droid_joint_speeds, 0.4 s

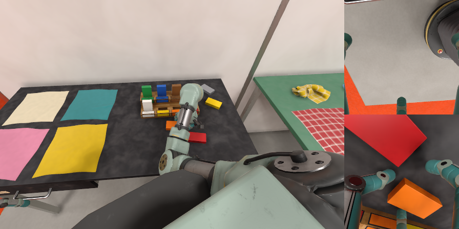R joints 35 -15 41 100 37 -159 -44, 462 -310 822, 3 5 -100, 39 92 6, 76, tips 0 -19 147, 41 23 147, -63 36 148. L joints 95 74 -107 122 -123 94 -71, 378 380 951, 0 0 -100, 0 -100 0, 142, tips 0 82 147, 71 -41 147, -71 -41 147. Torso joints 417. Base. Head -28 49. Camera 94 -35 1450, 58 -32 -75, -48 -88 0

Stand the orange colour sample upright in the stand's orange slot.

[0.12, 0.00, 0.05, -0.03, -0.03, -0.07, 0.00, 0.46, 0.000, 0.000, 0.000, 0.000, 0.000, 0.000, -0.009, 0.003, -0.003, 0.00, 0.00, 0.00, 0.00, 0.00, 0.00, 0.00, 0.00, 0.000, 0.000, 0.000, 0.000, 0.000, 0.000, 0.000, 0.000, 0.000, 0.000, 0.000, 0.000, 0.000, 0.00, 0.00]
